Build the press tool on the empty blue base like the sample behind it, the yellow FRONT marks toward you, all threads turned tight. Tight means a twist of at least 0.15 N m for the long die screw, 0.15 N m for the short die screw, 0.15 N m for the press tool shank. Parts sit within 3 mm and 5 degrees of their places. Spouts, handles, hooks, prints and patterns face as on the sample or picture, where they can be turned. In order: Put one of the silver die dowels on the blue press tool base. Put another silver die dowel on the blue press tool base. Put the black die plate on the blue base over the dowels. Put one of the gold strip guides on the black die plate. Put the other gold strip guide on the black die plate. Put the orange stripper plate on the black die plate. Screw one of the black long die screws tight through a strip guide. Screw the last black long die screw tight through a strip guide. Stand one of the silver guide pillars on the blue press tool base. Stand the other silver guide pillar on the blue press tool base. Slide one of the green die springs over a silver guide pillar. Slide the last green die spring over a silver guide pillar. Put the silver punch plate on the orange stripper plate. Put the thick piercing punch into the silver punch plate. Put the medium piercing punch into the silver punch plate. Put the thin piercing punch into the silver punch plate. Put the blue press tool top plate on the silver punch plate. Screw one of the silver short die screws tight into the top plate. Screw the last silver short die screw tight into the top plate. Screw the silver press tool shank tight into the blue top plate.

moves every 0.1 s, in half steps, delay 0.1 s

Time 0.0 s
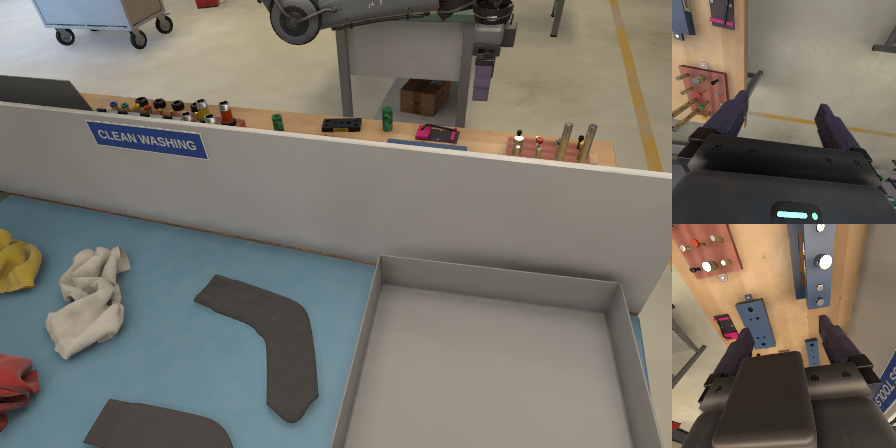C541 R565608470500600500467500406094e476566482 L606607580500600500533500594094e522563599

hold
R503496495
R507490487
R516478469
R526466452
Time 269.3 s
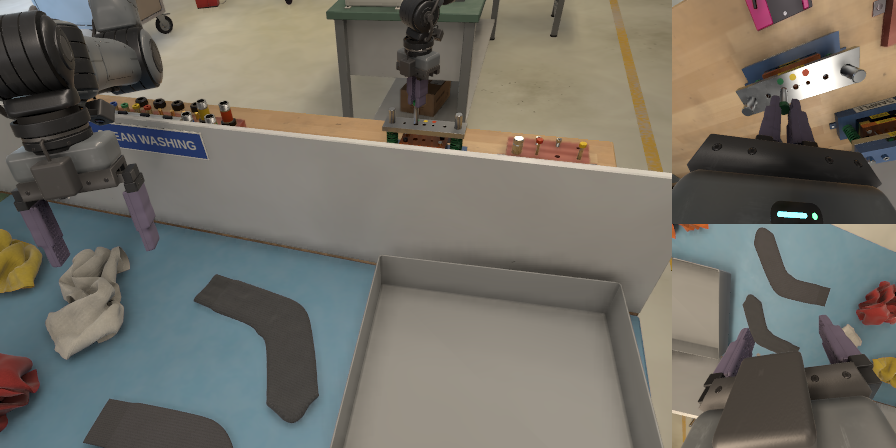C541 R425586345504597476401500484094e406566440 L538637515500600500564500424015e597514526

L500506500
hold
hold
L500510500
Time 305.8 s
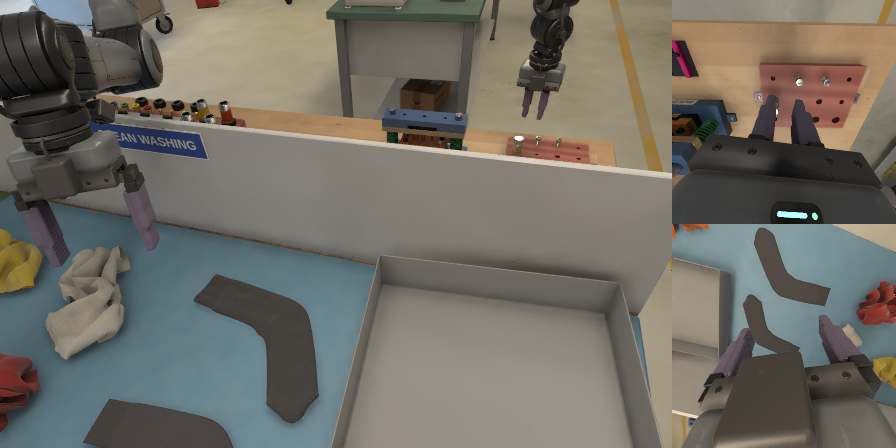C541 R425586345504597476401500484094e406566440 L614654515499600500589501454025e600510519

L521544501502488499500
L510532500502496499500
L503522498
L501512502
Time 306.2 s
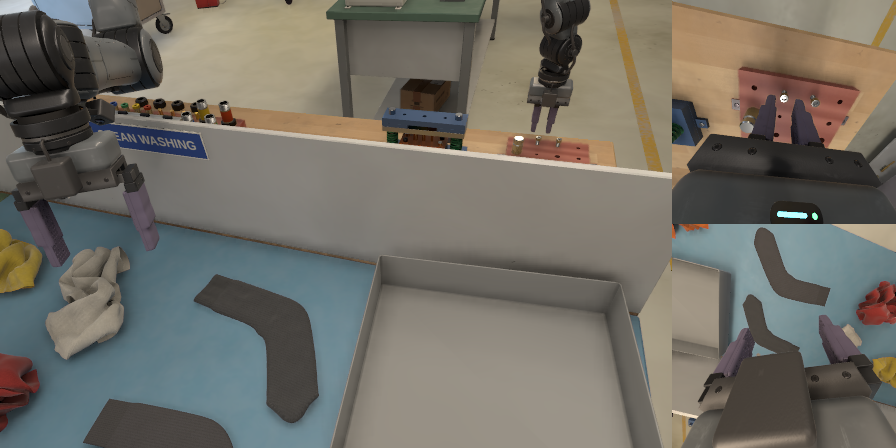C541 R425586345504597476401500484094e406566440 L620664515500600500594500465025e596522521

L500506500500500500500
hold
hold
hold
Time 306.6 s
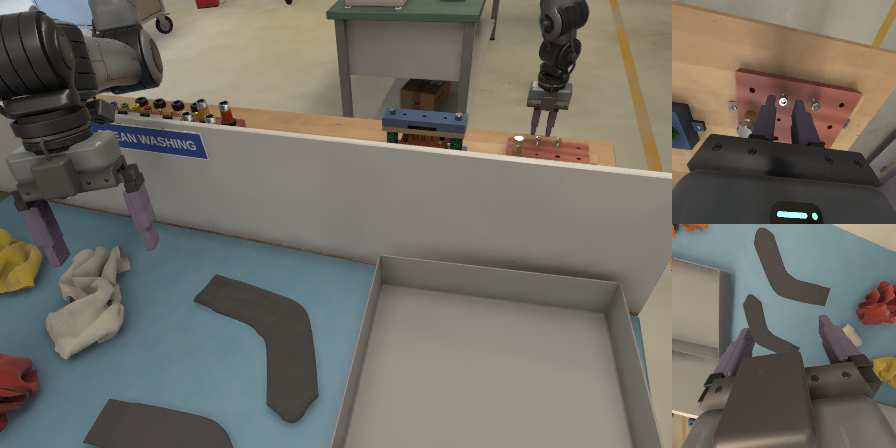C541 R425586345504597476401500484094e406566440 L620666515500600500594500465025e595524521

L500508500
L498518501
L497520500
L500516500
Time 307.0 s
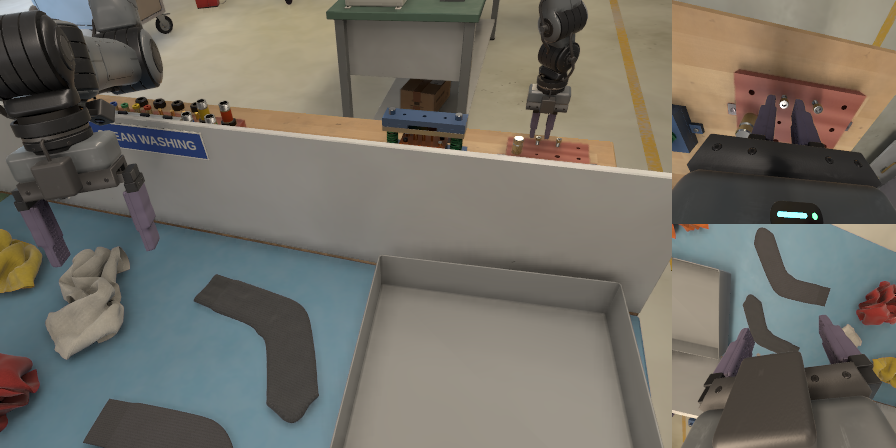C541 R425586345504597476401500484094e406566440 L620668515500600500594500465025e594527521

L501510502
hold
L500502500
L502502499500500500475
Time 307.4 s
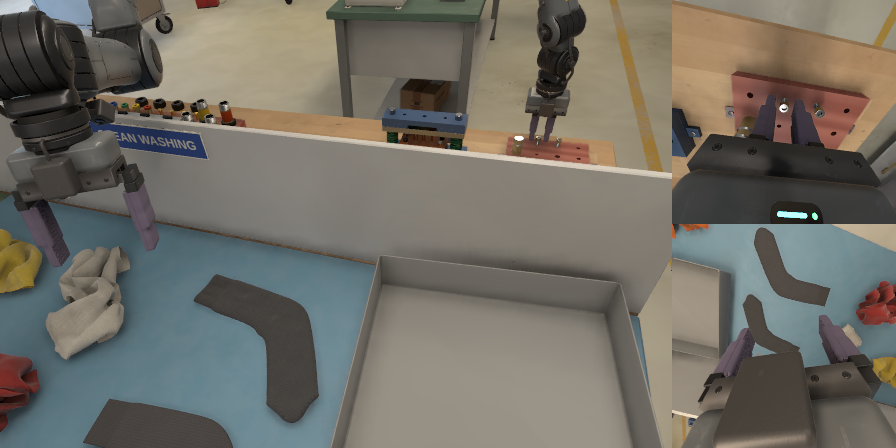C541 R425586345504597476401500484094e406566440 L620670515500600500594500465025e593529521

L500500500
hold
hold
hold
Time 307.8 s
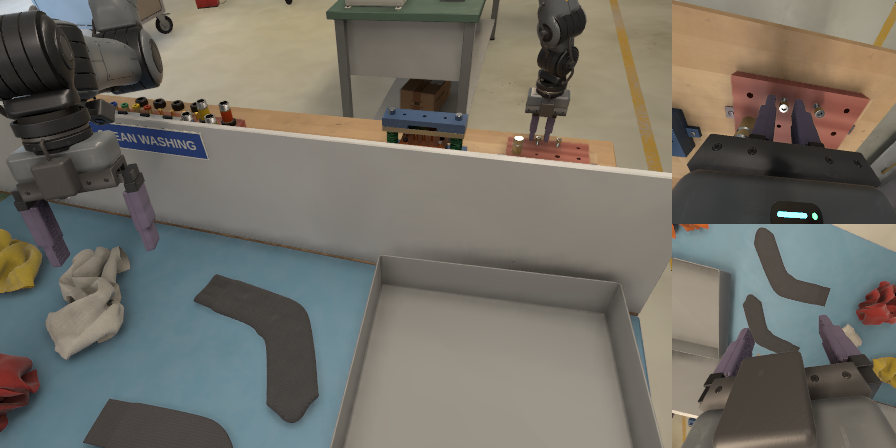C541 R425586345504597476401500484094e406566440 L620670515500600500594500465022e593529521

hold
hold
hold
L500488500
L500474500
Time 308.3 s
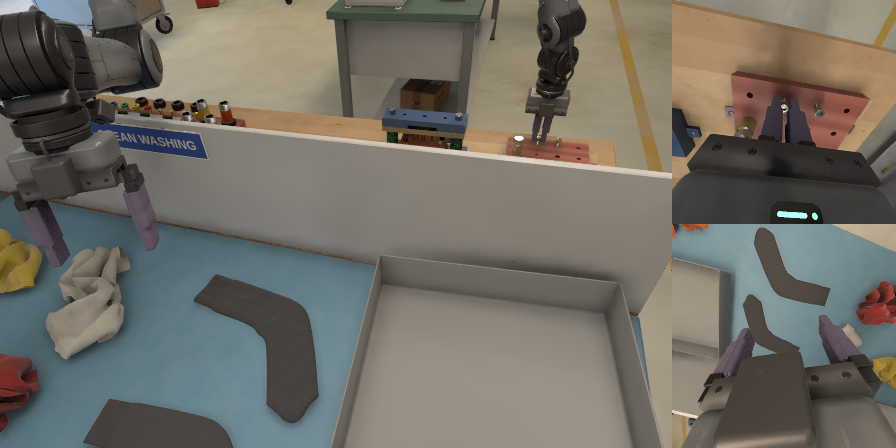C541 R425586345504597476401500484094e406566440 L620670515499600500594501465011e593529521

L503452500500498500500
L497434500
L489426499500492500500
L474426500500482500500
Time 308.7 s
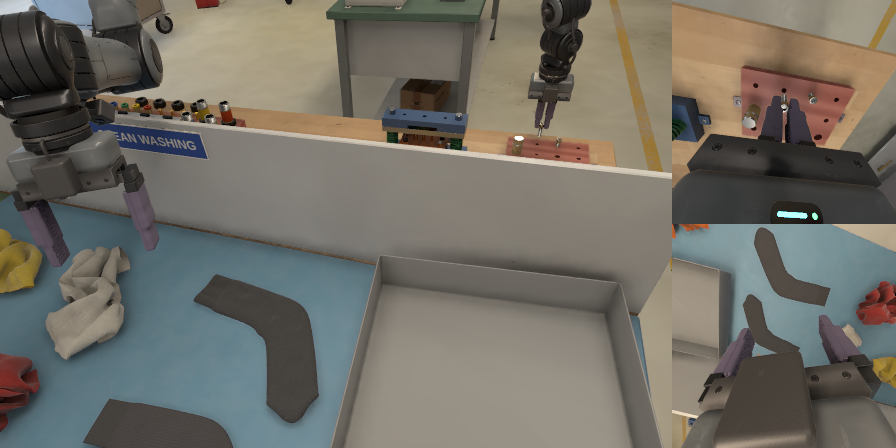C541 R425586345504597476401500484094e406566440 L620658515500600500594500467011e598518521

L453430502500470500500
L438438503498458501500
L421452504498448501500
L410464502498440501500
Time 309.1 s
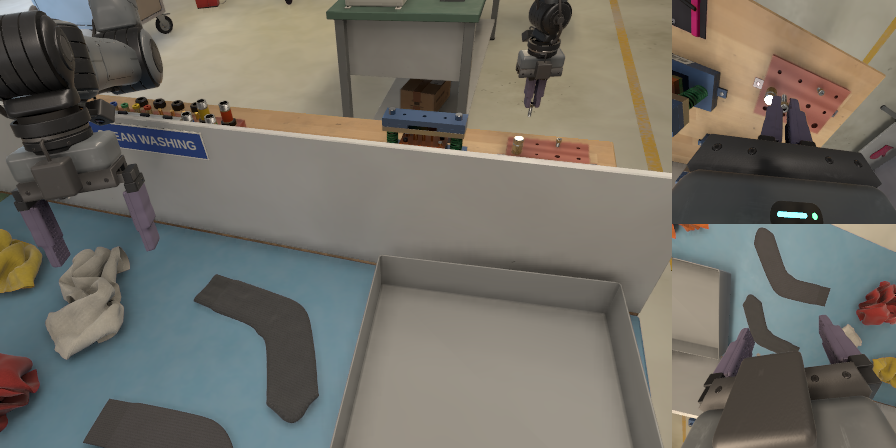C541 R425586345504597476401500484094e406566440 L608643515500600500600500493011e602500514

L403474503500434500500
L400478505500432500500
L398480504500430500500
L398480504498430501500
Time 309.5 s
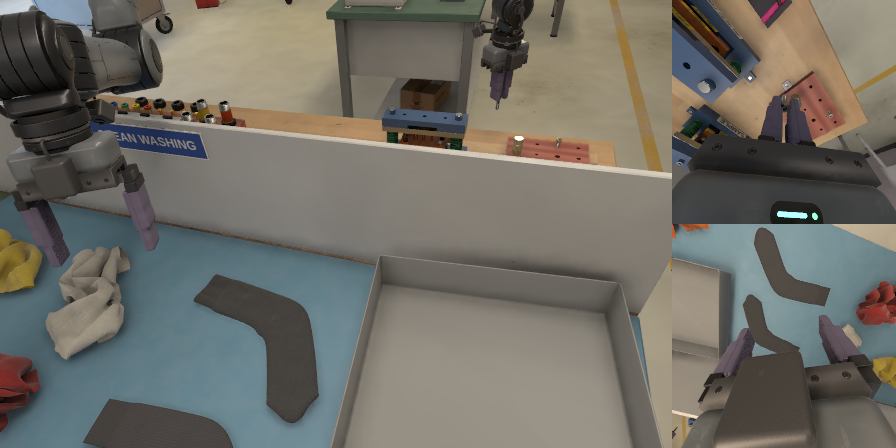C541 R425586345504597476401500484094e406566440 L587637516501600500591499542011e603494511

L399480501498432501500
L398480504500432500500
L400478503500430500500
L400478503498430501500
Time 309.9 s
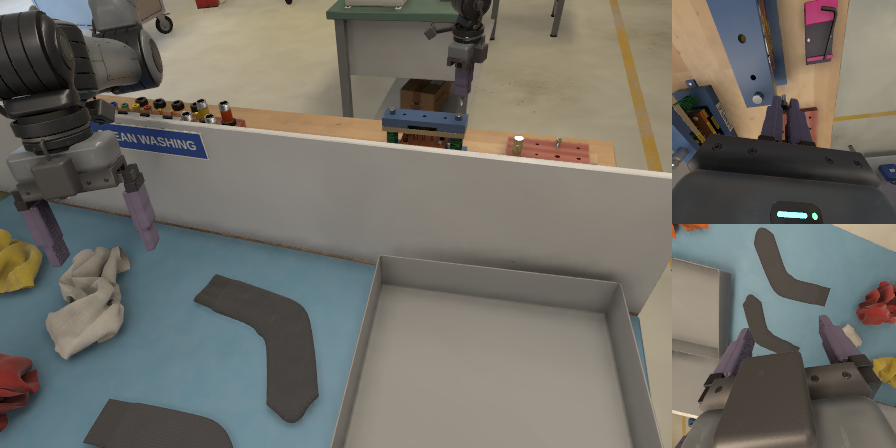C541 R425586345504597476401500484094e406566440 L564633517501600500557500582011e603496513

L398482504498432501500
L401486504500434500500
L411494504500440500500
L426506503500448500500
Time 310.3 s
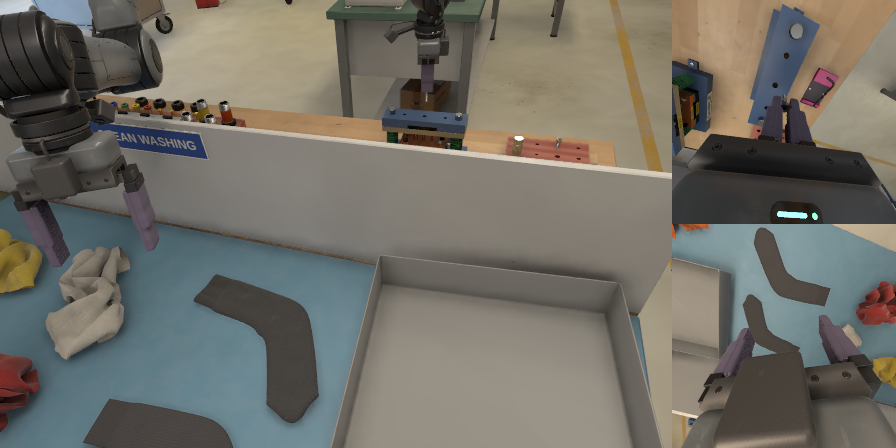C541 R425586345504597476401500484094e406566440 L542629517501600500509500600011e601504519

L444518501498464501500
L464524500498478501500
L483524501500488500500
L494520499
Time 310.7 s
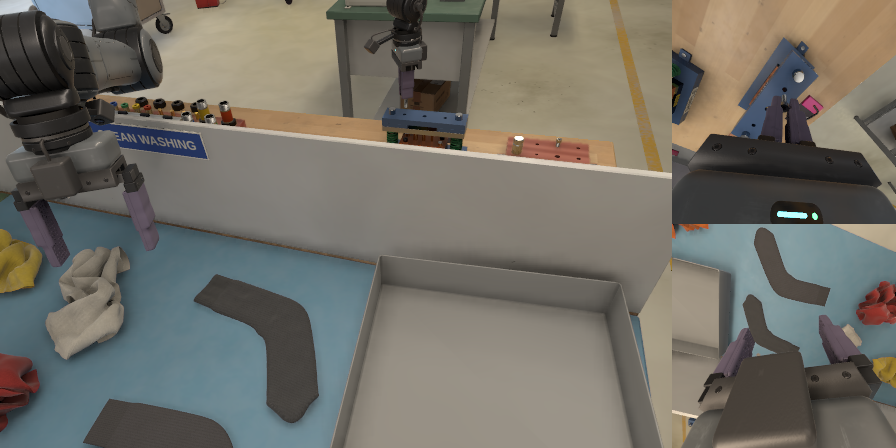C541 R425586345504597476401500484094e406566440 L532633518500600500483500599011e596516527

L500512500
L500506500500500500500
hold
hold
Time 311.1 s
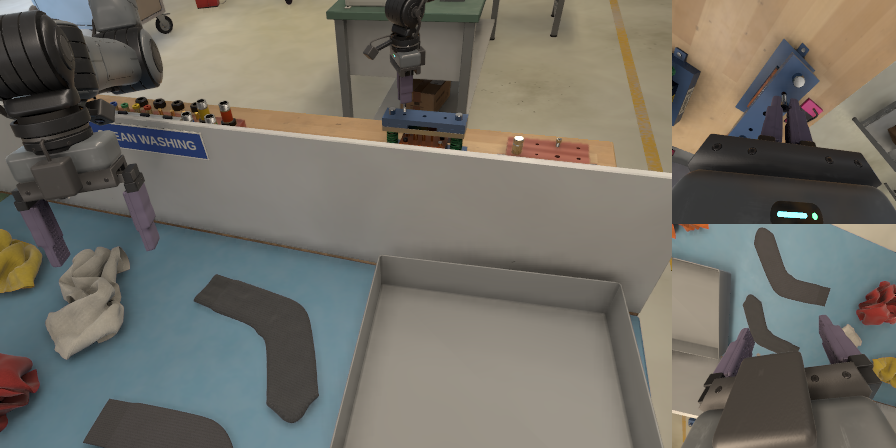C541 R425586345504597476401500484094e406566440 L531635518500600500483500598011e595518529

hold
L502504499
L502510499
L500512500
L500510500
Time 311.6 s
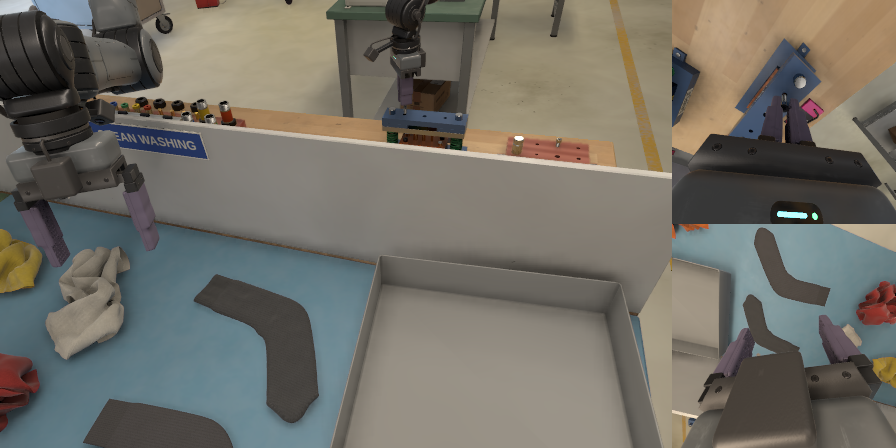C541 R425586345504597476401500484094e406566440 L531637518500600500483500598011e595519529

L500506500
L500504500
hold
hold
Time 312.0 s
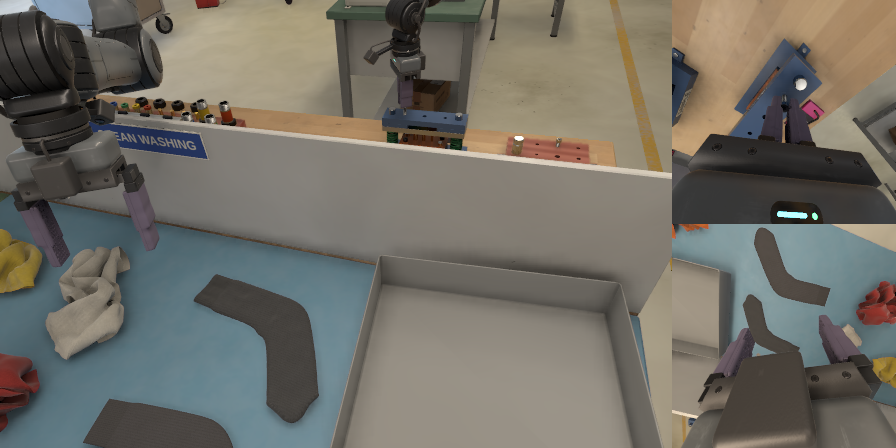C541 R425586345504597476401500484094e406566440 L531638518500600500483500598011e594520529

hold
L500508500
L500516500
L498518501
L500518500
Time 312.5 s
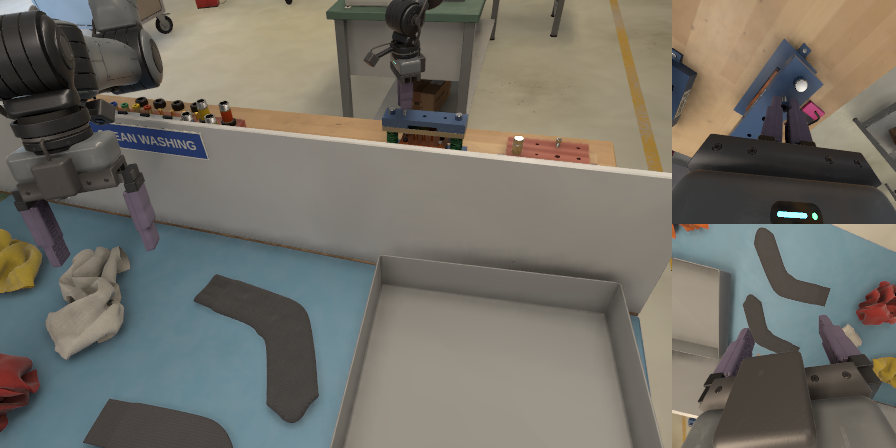C541 R425586345504597476401500484094e406566440 L531640518500600500483500598011e594521530

L500516500
L500512500
L500506500
hold
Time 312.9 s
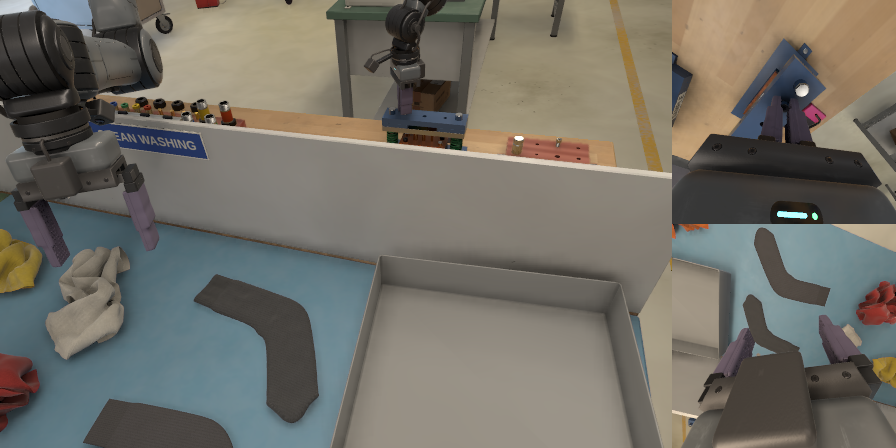C541 R425586345504597476401500484094e406566440 L531643518500600500483500598011e592524531

hold
L500502500501516502500
L500502500501538502500
L500502500500570500500
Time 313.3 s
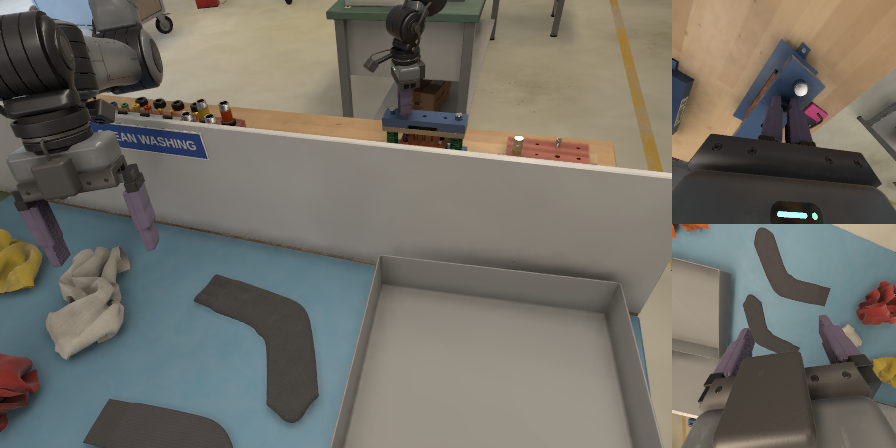C541 R425586345504597476401500484094e406566440 L531643518500600500491500600011e592523530

L500502497500598500500
L500502497500610500500
L500502497500612500500
L499502498500614500500
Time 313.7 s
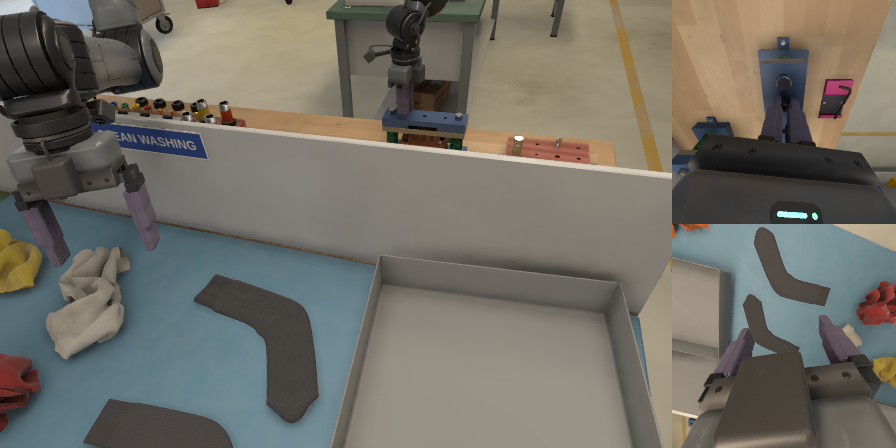C541 R425586345504597476401500484094e406566440 L531643518500600500559500580011e593524529

L499502498500614500500
L499502498500614500500
L499502498500614500500
L499502498500614500500
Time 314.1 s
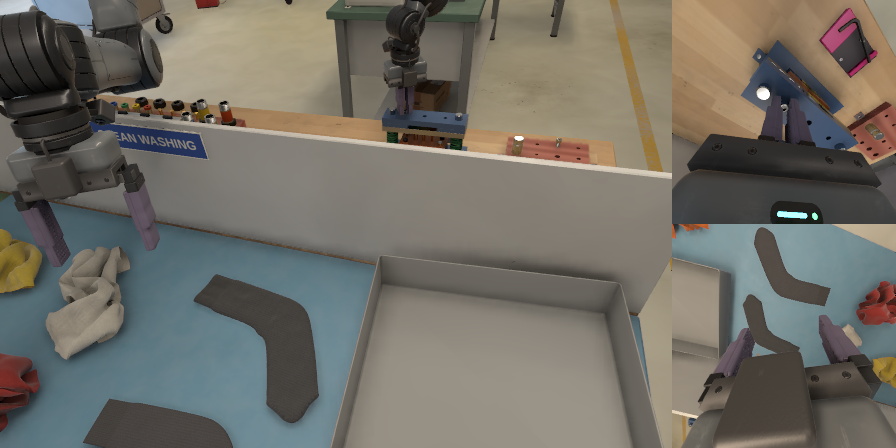C541 R425586345504597476401500484094e406566440 L531643518500600500600500508011e594524527

L499502498500614500500e504504482
L499502498500614500500
L499502498501614502500
L499502498501614502500
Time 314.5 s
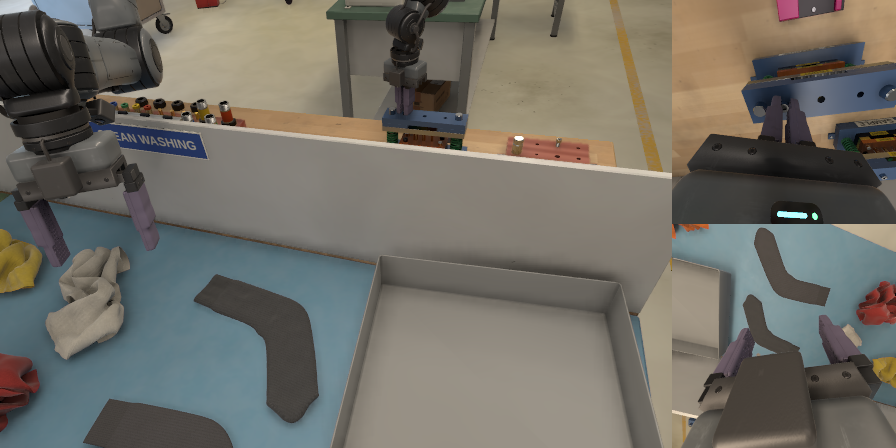C541 R425586345504597476401500484094e406566440 L531643518500600500571500429011e594525524

L499502498500612500500
L499502498500612500500
L500502497500614500500
L500502497498614501500
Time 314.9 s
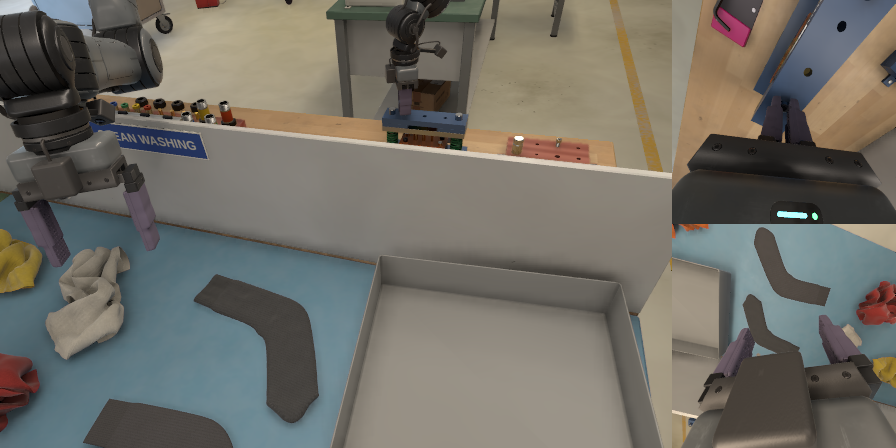C541 R425586345504597476401500484094e406566441 L531644518500600500493500400011e595525522

L500502497498612501500
L499502498500612500500
L499502498500612500500
L499502498500612500500
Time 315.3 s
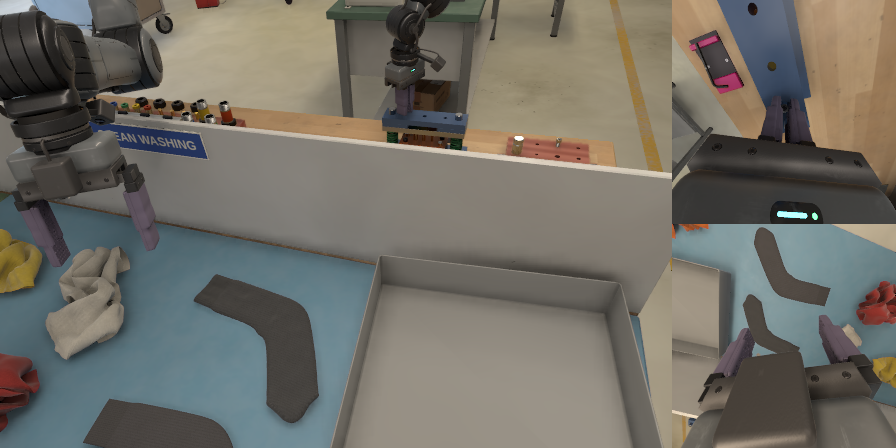C541 R425586345504597476401500484094e406566441 L531644518500600500420500440011e595525520

L499502498500614500500
L499500498500612500500
L499500498500612500500
L499500498501612502500
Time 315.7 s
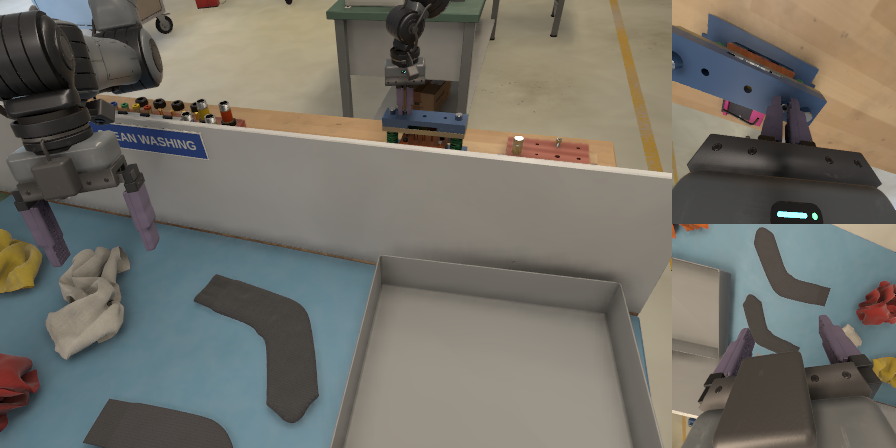C541 R425586345504597476401500484094e406566440 L531644518500600500402500521011e595526518

L499500498500608500510
L500500500500582500505
L500500500501550502500
L500500500500524500500
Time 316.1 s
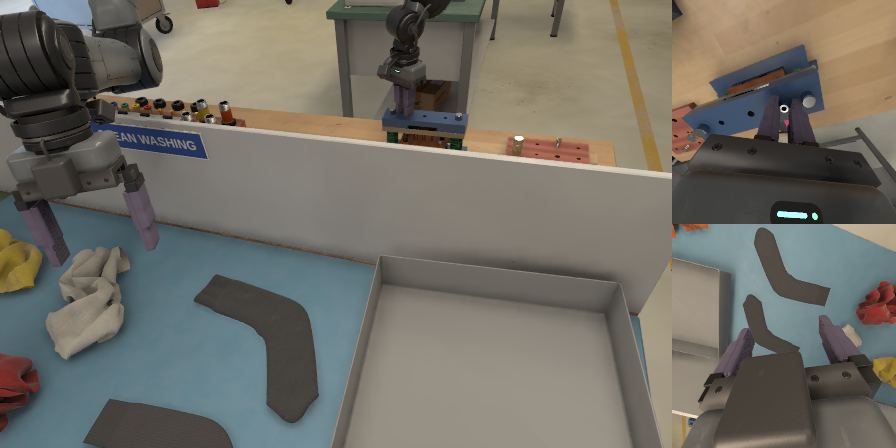C541 R425586345504597476401500484094e406566440 L531644518500600500438500579021e595526517

L500500500500508500500
hold
hold
hold
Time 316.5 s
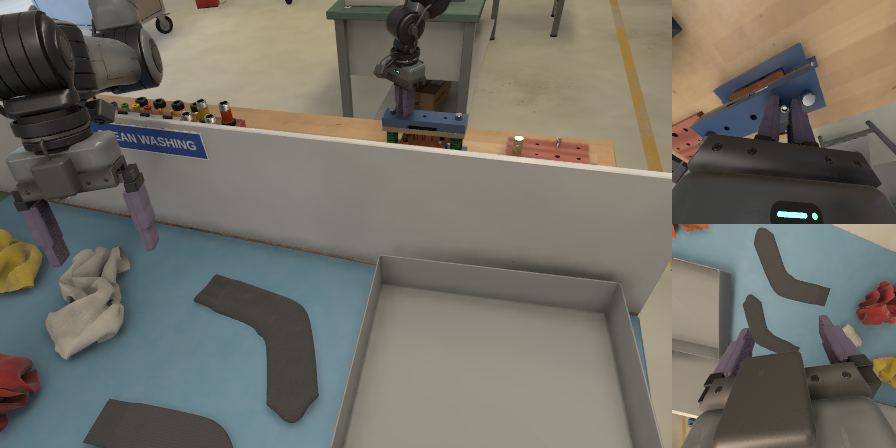C541 R425586345504597476401500484094e406566441 L531644518500600500444500583016e595526516

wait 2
L501498502500484500500
L501496502500462500500
L500496500500428500500e502498499
L500498500500398500500
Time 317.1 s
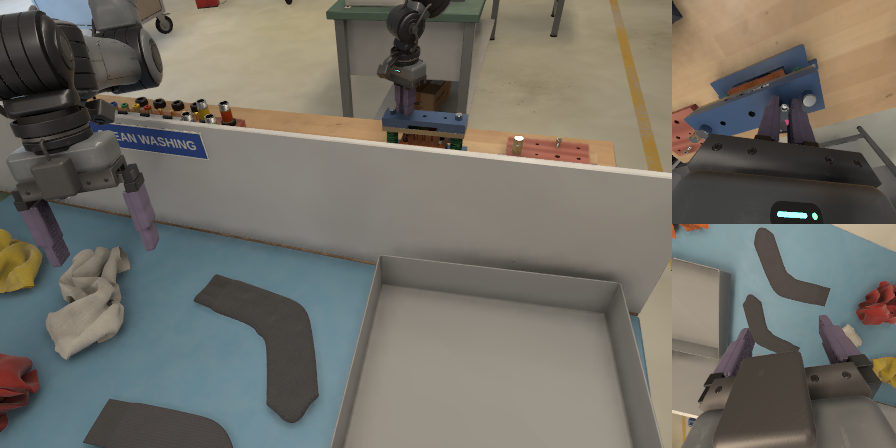C541 R425586345504597476401500484094e406566440 L531643518500600500433500574016e596525517

L500500500500384500500
L498500501500382500500
L500500500499382498500
L500500500499382498500
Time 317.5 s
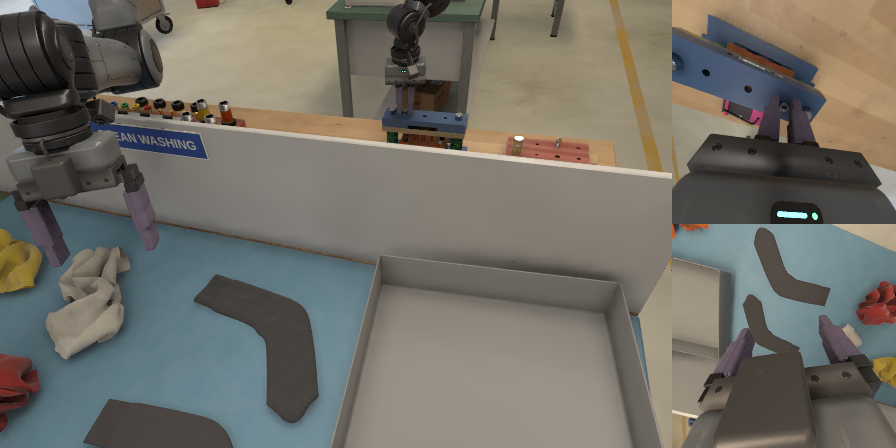C541 R425586345504597476401500484094e406566440 L531643518500600500400500501016e596525518

L500500500500382500500
L499500498500382500500
L500500500500382500500
L500500500500382500500
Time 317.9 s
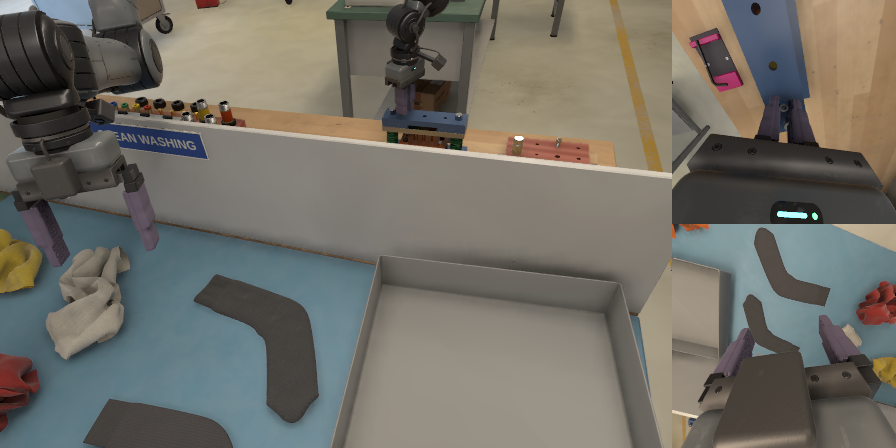C541 R425586345504597476401500484094e406566440 L531643518500600500437500422016e595525520

L502500499500382500500
L500500500500382500500
L498500501500382500500
L500500500500382500500
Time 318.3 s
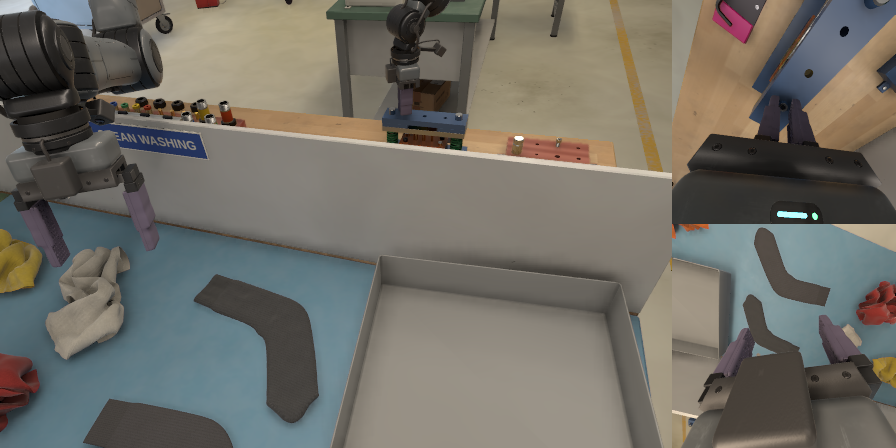C541 R425586345504597476401500484094e406566440 L531643518500600500522500402016e595524523

L500500500500382500500e498500504
L500500500500382500500
L500500500500382500500
L500500500500384500500
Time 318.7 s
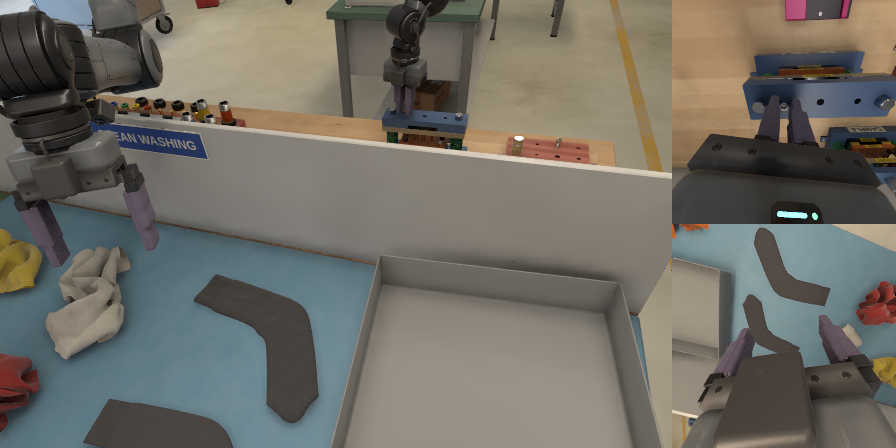C541 R425586345504597476401500484094e406566440 L531643518500600500590500456016e594524524

L500500500500384500500
L500500500500382500500
L500500500500382500500
L500500500500388500484
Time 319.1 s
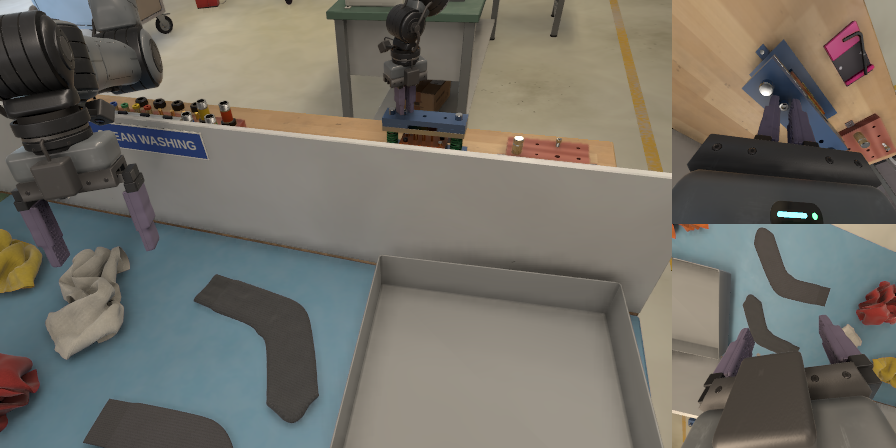C541 R425586345504597476401500484094e406566440 L531643518500600500590500543016e594524527

L500500500500416500500
L500500500500448500500e500500497
L500500500500474500500
hold
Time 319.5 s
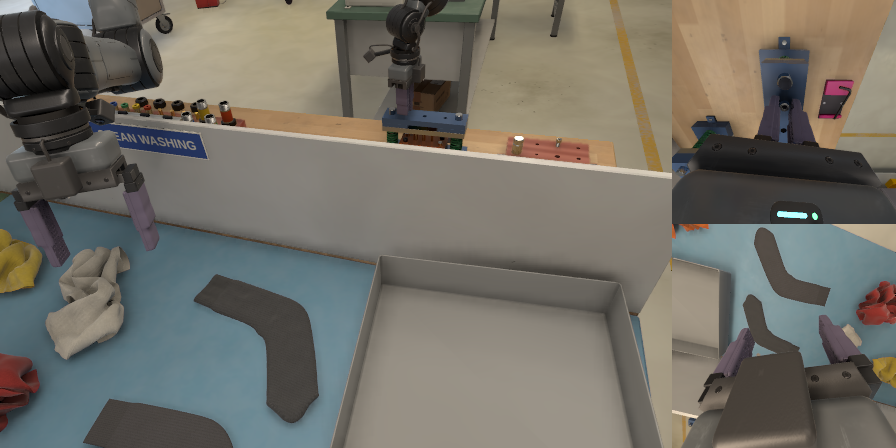C541 R425586345504597476401500484094e406566440 L531643518500600500547500588015e593523528

hold
hold
hold
hold
L500500500500516500500
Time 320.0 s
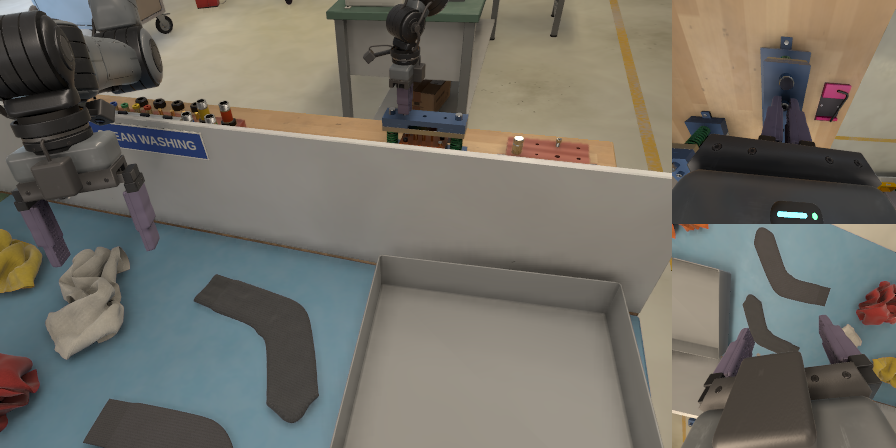C541 R425586345504597476401500484094e406566441 L531643518500600500543500590011e593523528

L500500500500538500500
L500500500500568500500
L500500500500594500500
L500500500500606500500
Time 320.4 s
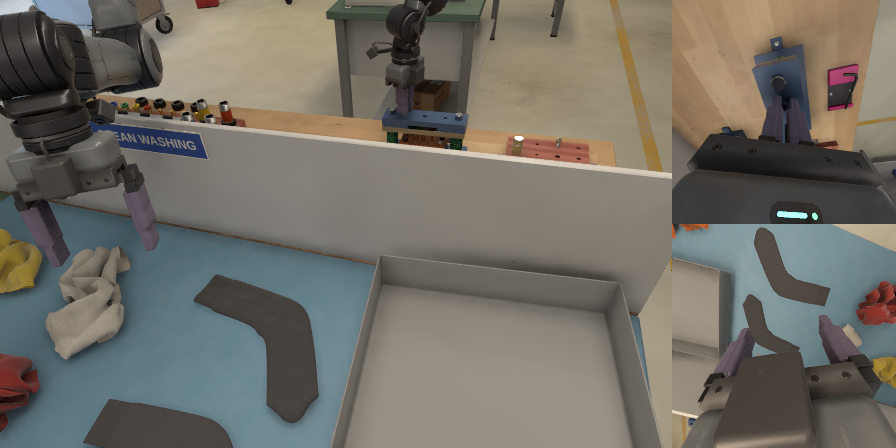C541 R425586345504597476401500484094e406566441 L531643518500600500574500567011e594524527

L500500500500608500500
L500500500500608500500
L500500500500608500500
L500500500500608500500
